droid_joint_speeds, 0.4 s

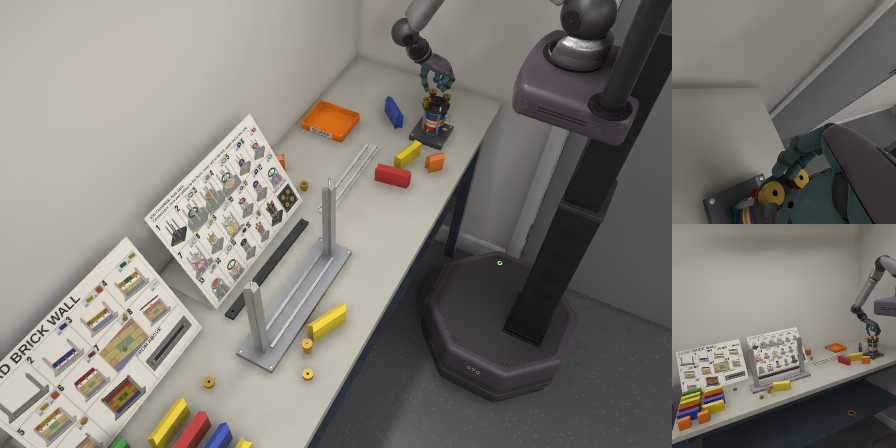R joints 27 74 28 91 118 -68 -1, 431 -123 164, 0 0 -100, -76 -65 0, 28, tips 14 27 124, 24 67 125, 6 75 125, -10 43 56, -22 42 51. Torso joints 979. Base. Camera -60 1315 1258, 33 -56 -76, -86 -51 0

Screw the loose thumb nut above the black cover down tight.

[-0.20, -0.21, -0.40, 0.74, -1.69, 0.58, -0.15, 0.70, 0.001, -0.002, 0.000, 0.000, 0.003, -0.001, 0.000, -0.011, -0.001, 0.000, -0.005, 0.018, 0.001, -0.004, 0.016, 0.000, 0.000, 0.000, 0.000]
